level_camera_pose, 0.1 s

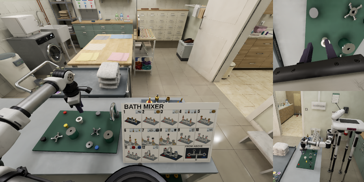R -329 492 404, 0 100 1, 36 1 -93, 35. Base. Camera 1462, 0 66 75, 100 0 0
R418623351500600501536501407035 B500500500

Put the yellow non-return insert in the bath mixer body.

R404624341500600500536500407035
